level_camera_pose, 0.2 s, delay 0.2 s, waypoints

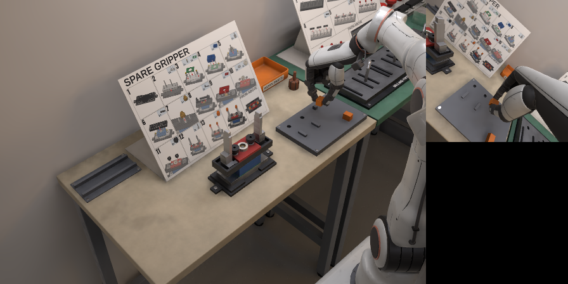R 280 845 1117, -1 100 0, -80 -1 60, 2, tips 21 50 177, 22 83 178, 9 63 89, -14 60 80, -31 60 72. Base. Camera 942, -3 67 74, 100 4 0
R570711529499600500420499560002t500500500i500500500m500500500r500500500l500500500 B500500500

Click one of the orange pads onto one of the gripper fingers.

R563705523499600500410499543001t501514496i502486495l501499501
